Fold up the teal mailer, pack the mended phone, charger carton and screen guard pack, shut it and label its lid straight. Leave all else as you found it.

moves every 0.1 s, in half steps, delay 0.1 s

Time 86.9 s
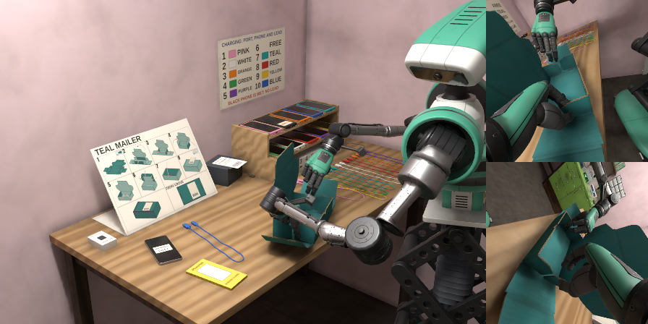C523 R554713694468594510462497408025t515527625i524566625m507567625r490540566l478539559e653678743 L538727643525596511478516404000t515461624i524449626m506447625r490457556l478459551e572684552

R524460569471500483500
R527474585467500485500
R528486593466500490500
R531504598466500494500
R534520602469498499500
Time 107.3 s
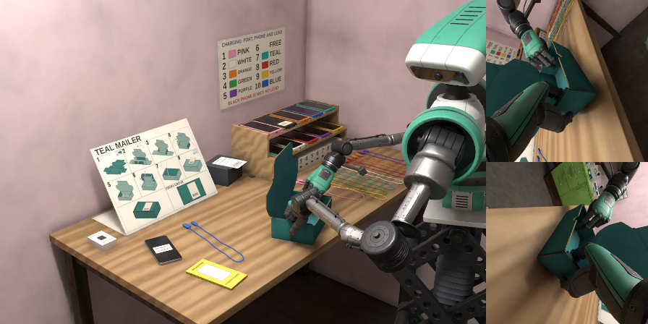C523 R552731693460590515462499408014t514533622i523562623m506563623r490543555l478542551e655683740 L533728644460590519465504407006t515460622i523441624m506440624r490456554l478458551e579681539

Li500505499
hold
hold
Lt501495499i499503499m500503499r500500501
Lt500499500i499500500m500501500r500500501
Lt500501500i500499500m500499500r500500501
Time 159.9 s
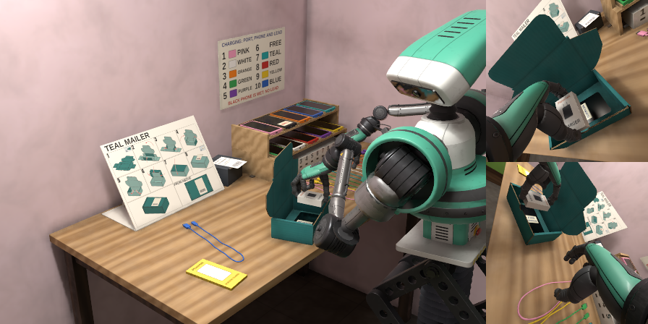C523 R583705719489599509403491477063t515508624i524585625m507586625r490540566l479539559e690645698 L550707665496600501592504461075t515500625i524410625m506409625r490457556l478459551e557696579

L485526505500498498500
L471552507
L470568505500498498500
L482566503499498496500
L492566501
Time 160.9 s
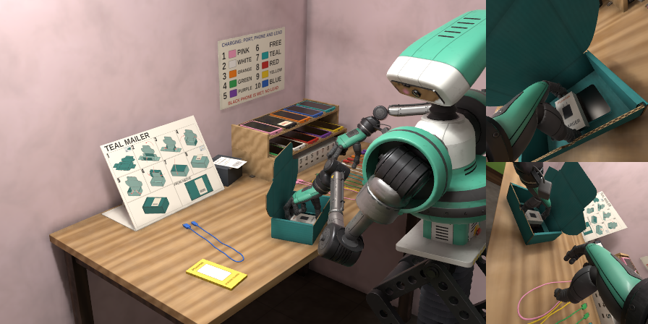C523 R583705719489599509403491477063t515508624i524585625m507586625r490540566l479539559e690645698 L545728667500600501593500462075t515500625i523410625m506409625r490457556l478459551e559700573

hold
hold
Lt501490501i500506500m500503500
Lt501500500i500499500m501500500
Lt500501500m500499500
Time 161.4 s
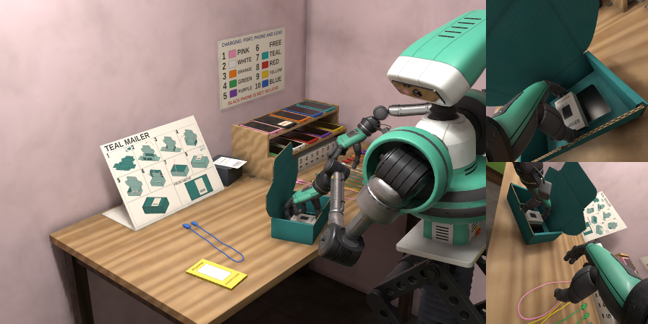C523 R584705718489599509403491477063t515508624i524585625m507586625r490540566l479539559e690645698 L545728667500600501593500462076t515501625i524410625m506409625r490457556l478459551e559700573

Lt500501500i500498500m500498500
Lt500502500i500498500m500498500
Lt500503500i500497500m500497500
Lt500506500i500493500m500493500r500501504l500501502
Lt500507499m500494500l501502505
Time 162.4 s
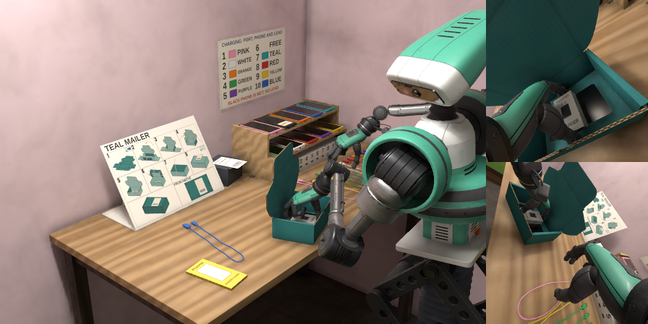C523 R583705719489599509403491477063t515508624i524585625m507586625r490540566l479539559e690645698 L545728667500600500593500462091t515507624i524401625m506402626r490459564l478460557e559699574

L508426499501500504500m501497499l500500502e489486516
L512412498503500506500t500505498r500500501e492486522
L512406498503500506500t500502499r500501501e490484524
L503428481501508504500t500502500i500496500m500496500l501500501
L486462456498522502500t499500501i500494499m499494500
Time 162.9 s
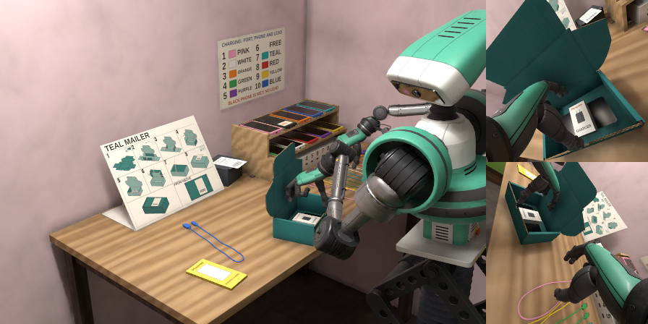C523 R584705719489599509403491477063t515508624i524585625m507586625r490540566l479539559e690645698 L547708666496600502592505461096t516512622i524399625m507398625r490460566l478460559e556696577

L472494432498534500500i500495499l501501501
L468504422498538498500m500498500
L468502422498540498500
L471500424498540498500
L471500426500540498500e467488392
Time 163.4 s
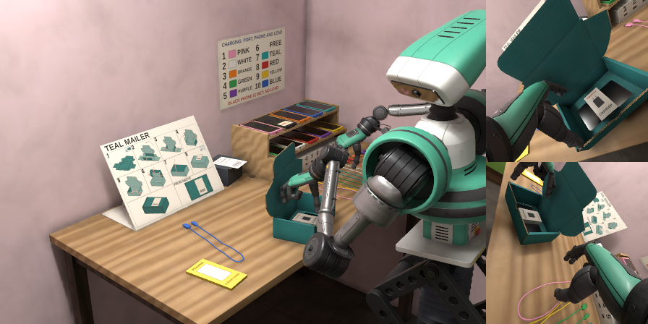C523 R583705719489599509403491477063t515508624i524585625m507586625r490540566l479539559e690645698 L540707648496600502575504434096t515512623i524394624m507394625r490460566l479461560e547698554

L469502426500538498500
L467502427498538498500
L463502429498538498500
L460500434498538498500
L455500439500538498500
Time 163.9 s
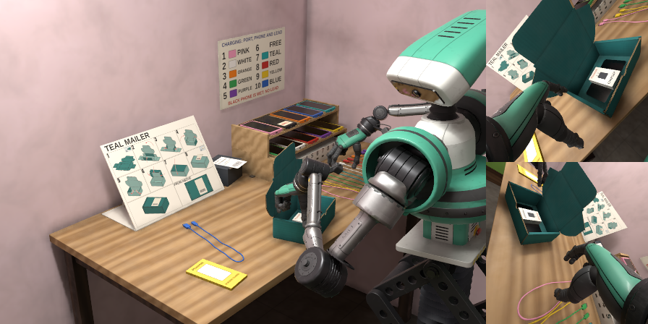C523 R583705719489599509403491477063t515508624i524585625m507586625r490540566l479539559e690645698 L531708630497600502549503413096t515512623i524394624m507394625r490460566l479461560e541691528

L450500444500538498500
L442502447500538498500
L437502452498538498500
L432500457498540498500
L430498461500540498500
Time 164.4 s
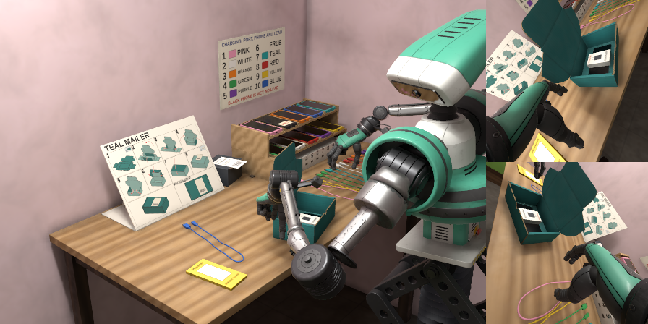C523 R583705719489599509403491477063t515508624i524585625m507586625r490540566l479539559e690645698 L517709617498600501517501401096t515512623i524394624m507394625r490460566l479461560e537678512

L429500464500538498500
L429500464500538498500
L428500462500538498500
L428502462498538498500
L428502462498540500500
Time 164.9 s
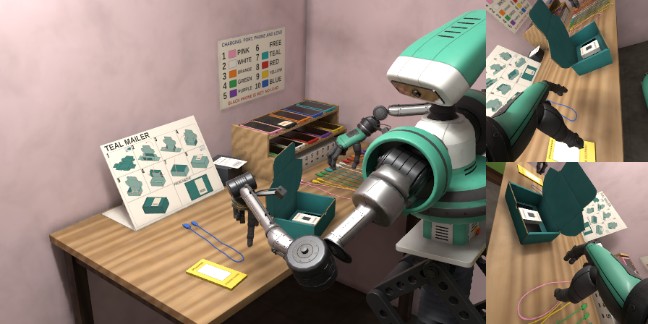C523 R583705719489599509403491477063t515508624i524585625m507586625r490540566l479539559e690645698 L499709608500600501483501401096t515512623i524394624m507394625r490460566l479461560e533674513

L428502462498540500500
L428500462498540500500
L431502463498538498500
L431502463498538498500
L444500471500530500500
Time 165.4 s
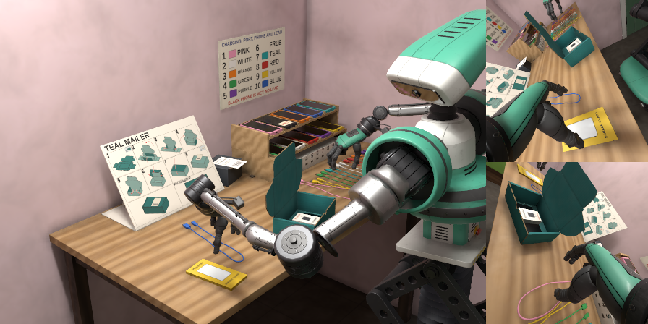C523 R583705719489599509403491477063t515508624i524585625m507586625r490540566l479539559e690645698 L481710599501600500451500413096t515512623i524394624m507394625r490460566l479461560e527672524

L471498485
L493500495498506502500
hold
hold
hold
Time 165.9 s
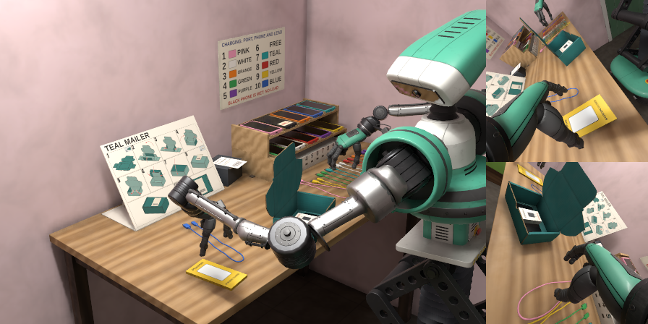C523 R583705719489599509403491477063t515508624i524585625m507586625r490540566l479539559e690645698 L477709597500600500444500417096t515512623i524394624m507394625r490460566l479461560e525671527

hold
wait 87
L500522500
L498546500
L498562498500502498500
L498560498
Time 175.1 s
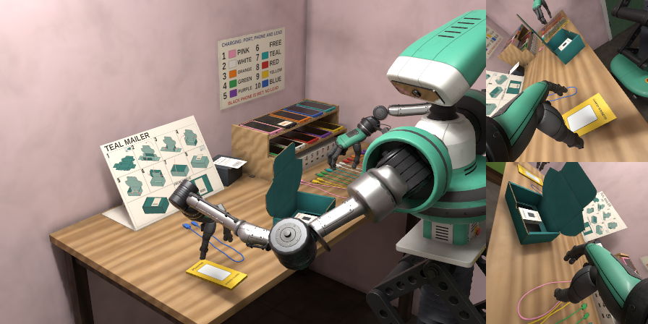C523 R583705719489599509403491477063t515508624i524585625m507586625r490540566l479539559e690645698 L477715597500600500444500417096t515512623i524394624m507394625r490460566l479461560e526673529

L498556498
L500550500
L500530500500500502500
hold
hold
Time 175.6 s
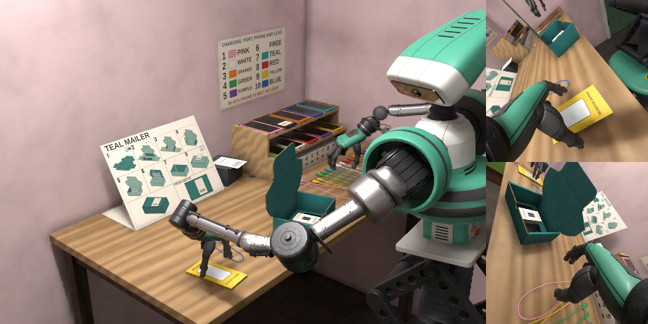C523 R583705719489599509403491477063t515508624i524585625m507586625r490540566l479539559e690645698 L477727597500600500444500417096t515512623i524394624m507394625r490460566l479461560e527676530

hold
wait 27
L500516500
L500532498
L502538498
L500530498
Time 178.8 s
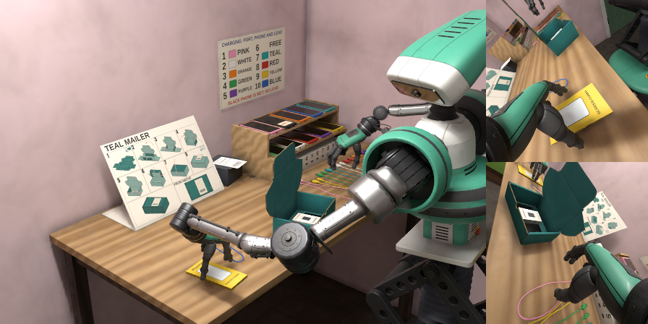C523 R583705719489599509403491477063t515508624i524585625m507586625r490540566l479539559e690645698 L477731597500600500444500417096t515512623i524394624m507394625r490460566l479461560e527677531

L500516500
L500506500
Lm499500501
hold
Lt500492502i500503501m499505501
Lt500486502i500508501m499510501
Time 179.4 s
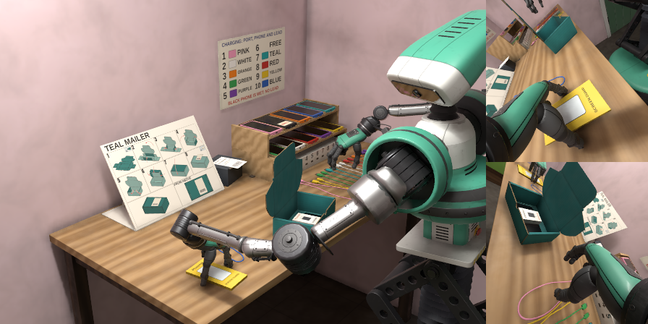C523 R583705719489599509403491477063t515508624i524585625m507586625r490540566l479539559e690645698 L477733597501600501444501417096t515512623i524394624m507394625r490460566l479461560e528677532

Lt500484501i500511501m500513501
Lt500488500i500512500m500514501
Lt500497500i500511500m500513501
Lt500502500i500498500m500513500
Lt501491500i500501500m499501500
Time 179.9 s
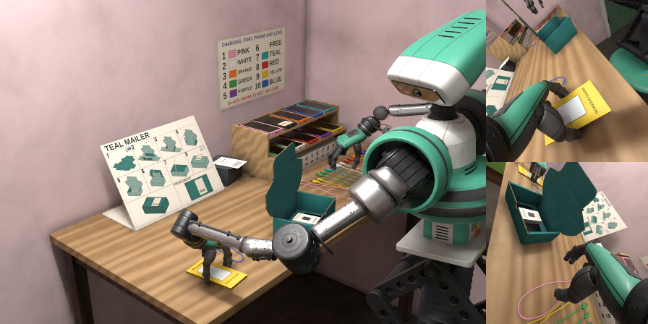C523 R584705719489599509403491477063t515508624i524585625m507586625r490540566l479539559e690645698 L477733597501600501444501417079t514499624i524408625m507403625r490460566l479461560e528677532

Lt501480500i499505501m500501501r500499498l500499498
Lt501473498i499511501m500505501r500500497l501500497
Lt501474498i499513501m500509501r500500497l501500497
Li499514501r500500497l501500497
Li499515501m500510500r500500497
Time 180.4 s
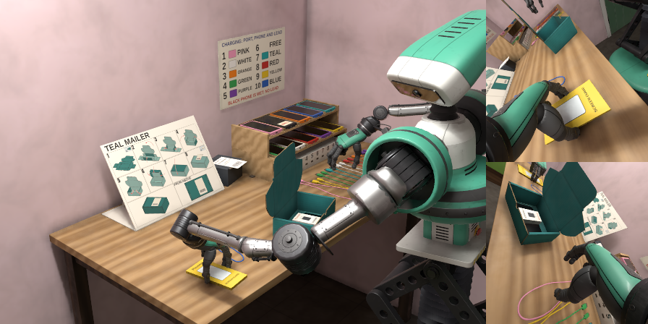C523 R583705719489599509403491477063t515508624i524585625m507586625r490540566l479539559e690645698 L477733597500600501444501417074t515493624i524405625m507404625r490460563l479461557e527677532

Lr500500497l500500498
Lr500500497l500500498
hold
Lr500499497l500499498
L500498500
L500486500
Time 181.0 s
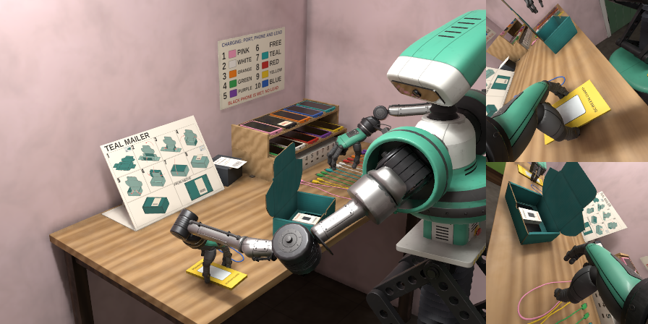C523 R584705719489599509403491477063t515508624i524585625m507586625r490540566l479539559e690645698 L477733597500600501444501417074t515494625i524405625m507405625r490460558l479460553e527677532

L500464500r499499499l500499499
L498440500
L500426500
L500422502r500498499l500499499
L500438500
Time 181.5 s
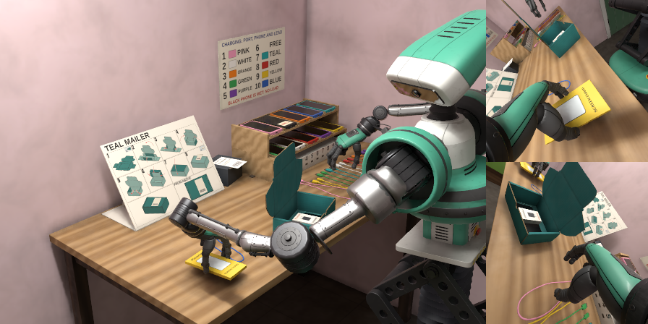C523 R583705719489599509403491477063t515508624i524585625m507586625r490540566l479539559e690645698 L477721597500600500444500417074t514493625i524405625m507404625r490459557l478459552e526674529

L500466500
hold
hold
L500500500
B500499501
B500494505
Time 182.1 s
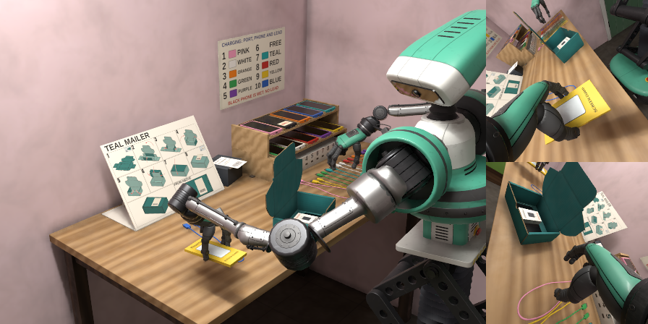C523 R583705719489599509403491477063t515508624i524585625m507586625r490540566l479539559e690645698 L477715597500600500444500417074t514493625i524405625m507404625r490457556l478458551e525673529

B500483514
B500470524
B500459533
B500451539
B501446544
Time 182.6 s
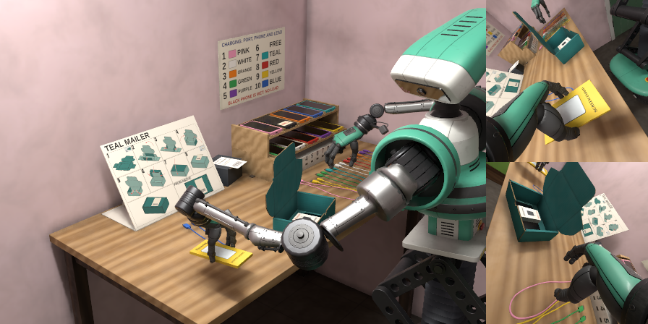C523 R581705725488599508405491470063t515508624i524585625m507586625r490540566l479539559e689645715 L484715596500600500450500413074t514493625i524405625m507404625r490457556l478458551e540673533

B501444545
B501445544
B500450540
B500458534
B500469525
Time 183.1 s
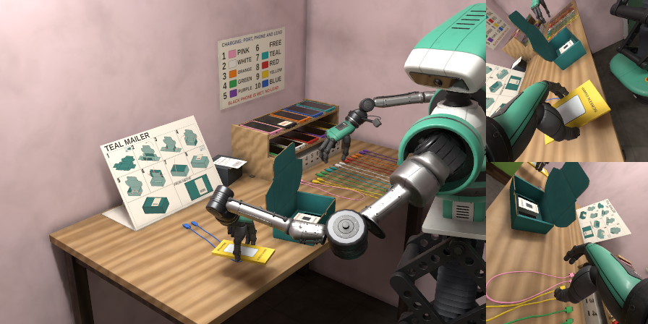C523 R576705739487599506410491457063t515508624i524585625m507586625r490540566l479539559e684645744 L499715597500600500463500407074t514493625i524405625m507404625r490457556l478458551e563673542

B500481515
hold
hold
hold
hold
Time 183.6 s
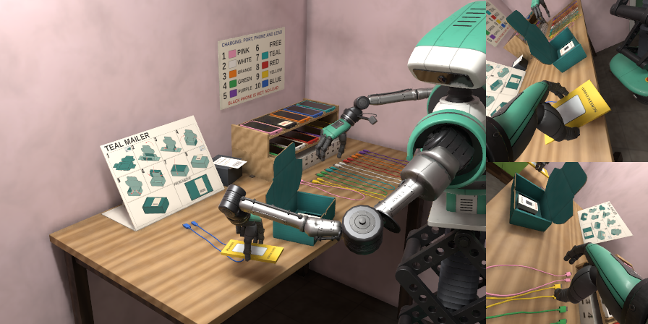C523 R574705742487599506412491453063t515508624i524585625m507586625r490540566l479539559e683645749 L502715597500600500467500406074t514493625i524405625m507404625r490457556l478458551e567673544

hold
hold
hold
hold
L522494521500484500500
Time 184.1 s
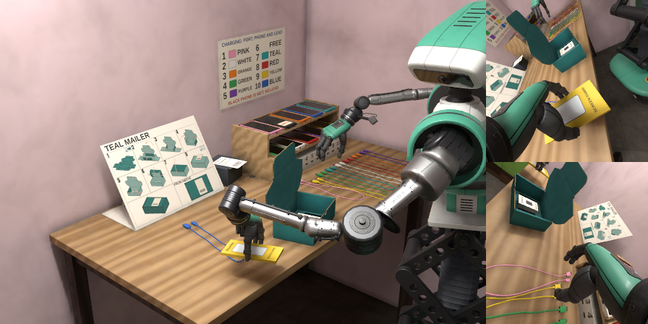C523 R575705742487599506412491453063t515508624i524585625m507586625r490540566l479539559e683645749 L502715597500600500467500406074t514493625i524405625m507404625r490457556l478458551e567673544

L544488545500470500500
L561486559500462502500
L561484559502460502500
L560486557502460502500
L558486557502460500500
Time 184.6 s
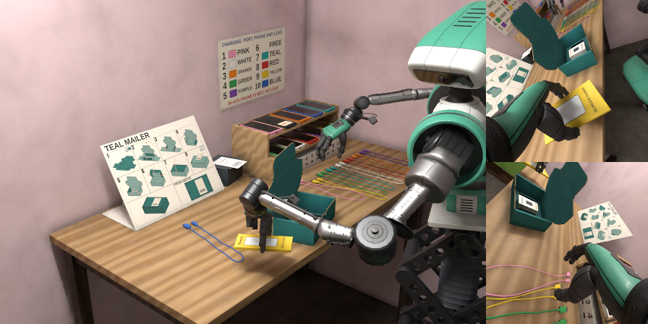C523 R575705742487599506412491453063t515508624i524585625m507586625r490540566l479539559e683645749 L514712608500600500493500400074t514493625i524405625m507404625r490457556l478458551e576676534

L561486559502462500500
L561486559502460500500
L561486559502460502500
L558486557502460502500
L558486557502462500500
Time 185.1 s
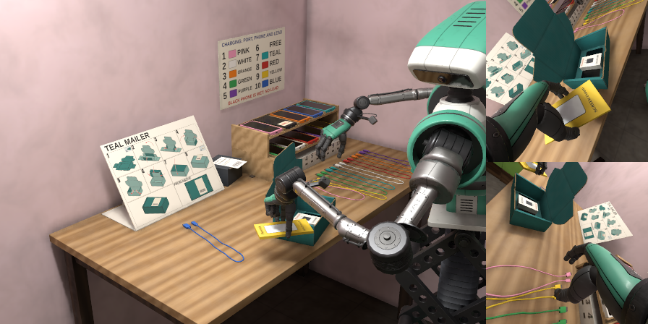C523 R575705742487599506412491453063t515508624i524585625m507586625r490540566l479539559e683645749 L529709623499600501527501404074t514493625i524405625m507404625r490457556l478458551e581678531

L561488559502462500500
L561488559500462500500
L559488559500460500500
L555486560500460502500
L553490560502460502500t503477498m499510501
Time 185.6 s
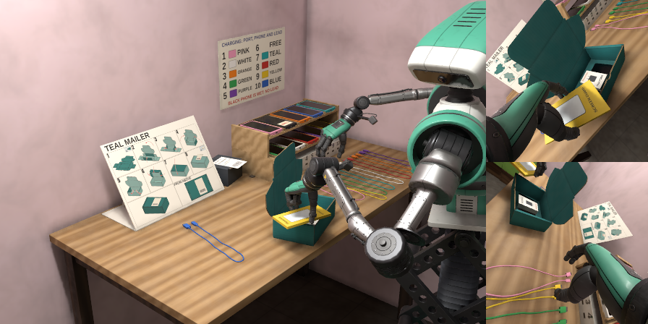C523 R575705742487599506412491453063t515508624i524585625m507586625r490540566l479539559e683645749 L544706637499600501558502419074t514493625i524405625m507404625r490457556l478458551e581686540

L543492562502460502500
L534498565500460500500
L518500570500460500500
L504506572500462502500
L491512575500462502500
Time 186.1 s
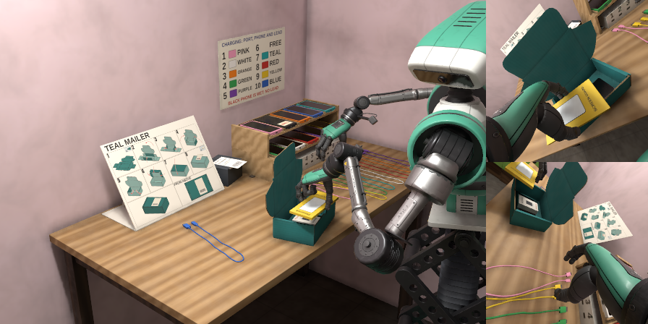C523 R575705742487599506412491453063t515508624i524585625m507586625r490540566l479539559e683645749 L552705653498600502582503443074t516494625i524405625m506405626r490457556l478458551e580696564

L486514573500464502500t500477498
L490510548500476500500
hold
hold
L500498498500500502500
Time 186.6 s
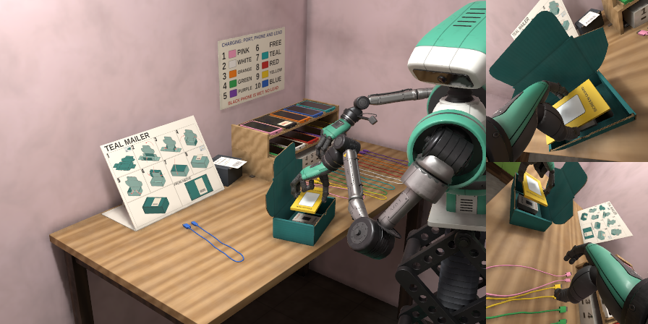C523 R575705742487599506412491453063t515508624i524585625m507586625r490540566l479539559e683645749 L550707665497600501592503462074t515494625i524405625m506405626r490457556l478458551e580697577

hold
hold
hold
hold
L494522503500504500500
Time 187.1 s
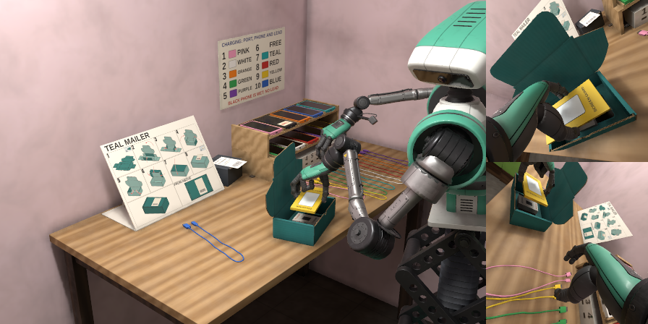C523 R575705742487599506412491453063t515508624i524585625m507586625r490540566l479539559e683645749 L550707665496600501592504462074t515494625i524405625m506405626r490457556l478458551e580697577

L487546506500508498500
L487560506499508496500
L489556504499506496500
L492552503499502496500
L496548501499500496500
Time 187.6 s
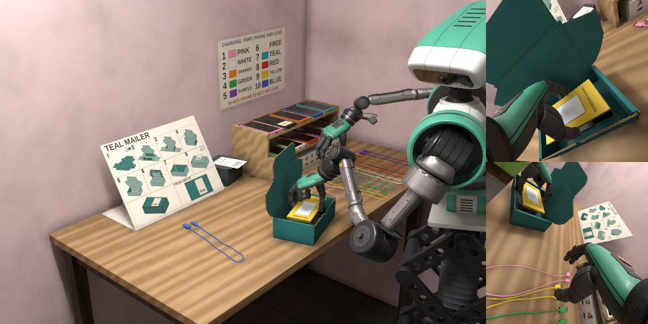C523 R574705742487599506412491453063t515508624i524585625m507586625r490540566l479539559e683645749 L547718667499600501590501457074t515494625i524405625m506405626r490457556l478458551e582699574

L498538500500500498500
L500526500e501500494
L500514500
hold
hold
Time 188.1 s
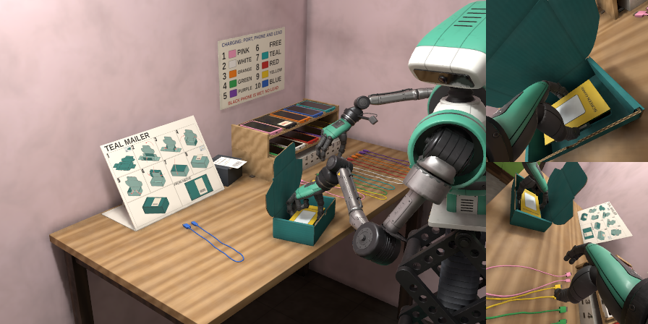C523 R575705742487599506412491453063t515508624i524585625m507586625r490540566l479539559e683645749 L547724667499600501590501457074t514494624i523405625m506405626r490457556l478458551e582699573

Rt500503500i500497500m500497500 Lt500482499i500511501m500507500
Rt500509500i500492500m500492500 Lt500494500i500504500m500502500
Rt500512500i500488500m500488500 Lt500501500i500499500m500499500
Rt500512500i500488500m500488500 Li500499500m500499500
Rt500502500i500499500m500499500 Lt500501500i500498500m500498500
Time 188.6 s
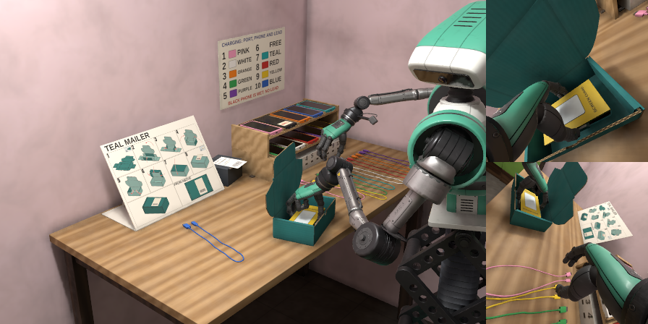C523 R575705742487599506412491453040t515519624i524573626m507574625r490540566l479539559e683645749 L547725667500600501590500457078t514496624i524403625m506403626r490457556l478458551e582699573

Rt501511498i499494499m499495499r500500498l500500499 Lt500502500i500498500m500498500
Rt500502500i500497500m500497500r499500500l501500500 Lt501506500i500495500m500494500r500501501l500501501
Rt500500501i500499500m500499500r500500501 Lt501511500i500494500m500493500r500501502
Rt500509498i500495499m500496499r500500499l500500499 Lt501510500i500497501m500496500r500502506l500501504
Rt500501500i501500500m500499500r500500501l500500501 Lt501508499i500501500m500501499r500501504l501503505
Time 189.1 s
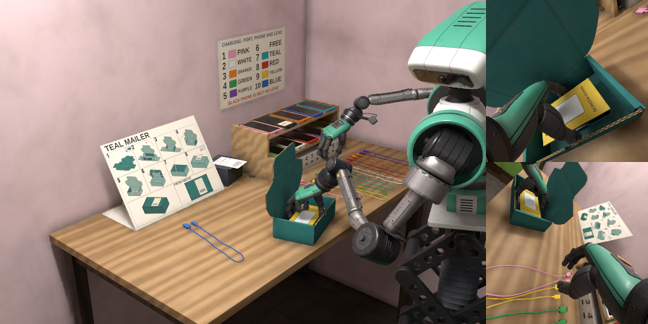C523 R574705742487599506412491453031t515525624i523570625m506571625r490540566l479539559e683645749 L547725667500600500590500457094t514505625i524397625m506397626r490459559l478459553e582699573

Rt500507499i500496500m500497500r500500499l500500499 L502494500t501504499i500503500m500501499r500501508l501502507
Rt500495501i500502501m500501501r500500501l500500501 L504472499t501500500i500502501
L506444497500500502500t500492501i500505501m500503500r500500502l501499501
L510412496503500506500t500488502i500507501m500505501r500500497l501500497
L512398488505500507500t500501499i500500499m500503500r500500501l500500501
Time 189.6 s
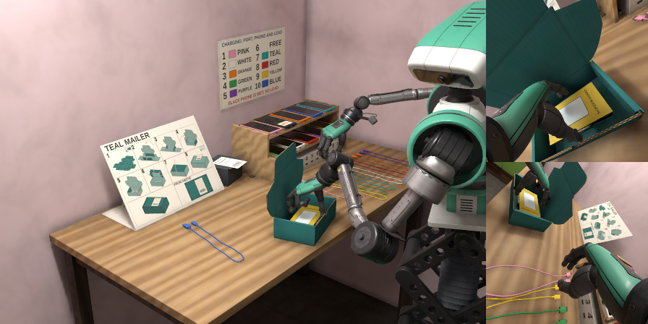C523 R575705742487599506412491453030t515524624i524569626m506570625r490540566l478539560e683645749 L548716666498600501590502457082t515499626i524404626m506401625r490460564l479461558e581698574

L502416451513500504500t500500498i500502499m500506500r500500502
R499498492500502500500 L485448411520502499500t500496498i500507499m500511500e507492401
R489488457497514496500 L470466387524502496500t500491499i500511500m500512500e519486365
R476478417497528494500 L462466385524502496500t500488500i500511500m500512500
R468472394497536494500 L453464392524502496500t500488500i500512500m500512500
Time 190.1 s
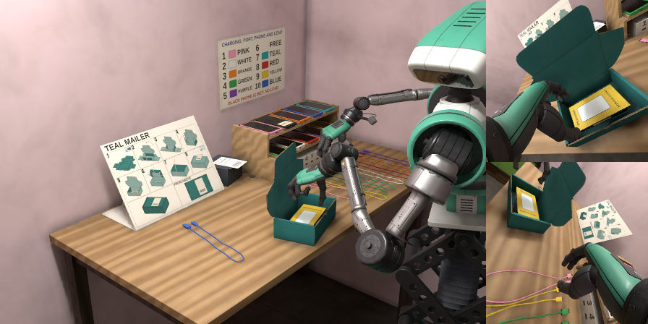C523 R572703735490599505408492462031t515524624i524569626m506570625r490540566l478539560e682648749 L544701647498598517590509457062t515491624i524414626m506416625r490460566l478461560e583695552

R468470394497538494500 L442462400521502494500t500489500i500512500m500512500
R468470396495538495500 L433460408519502495500t500490500i500512500m500511500
R468470396495538495500 L428458411519502495500t500492500i500505500m500505500
R466470396495538495500 L426458411519502495500t500498500i500504500m500503500
R466470396495538495500 L431460417519502495500t500501500i500501500
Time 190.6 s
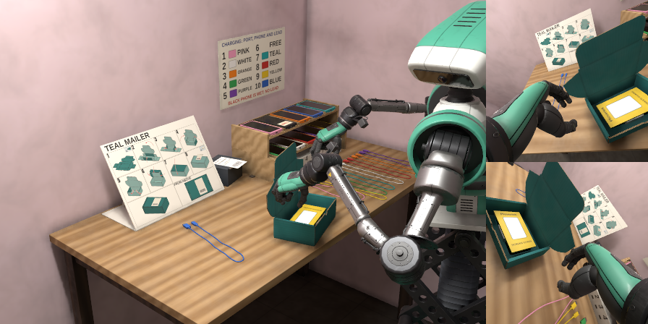C523 R564696708495600504400496494031t515524624i524570626m506570625r490540566l478539560e665667746 L528691624503594534589513457034t515477624i524428626m506429625r490460566l478461560e590684530

R466470396497538494500 L456474447t500496499i500505499m500504499r500500499l500500499
R468470396497538494500 L482490479506500499500t500499500i500501500m500501500r500501500l501500500
R468472396497538494500 Lt500496499i500502499m500502499r500500499
R468472398495538495500 Lt500500501i500499500m500498500r500500501
R469460402495536493500 Li500499500r500499500
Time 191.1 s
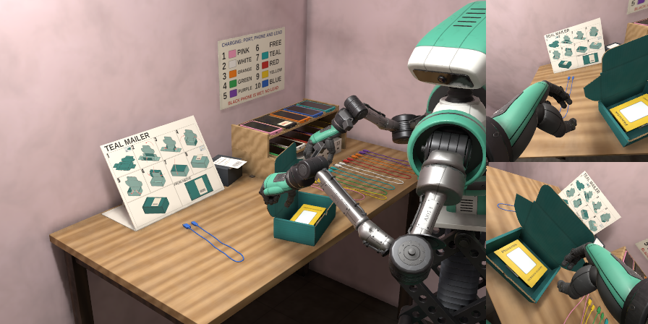C523 R556688682500600501404500527031t515524624i524570626m506570625r490540566l478539560e632678731 L522688617504592540589514457029t515475624i524432625m506432625r490460566l479461560e591682527

R469446414497532492500e384470427
R472422444497522492500e403432458
R472406480497512492500e428396496
R460410513497504492500e455384520
R439428533497500494500e474386527 Lr500501500
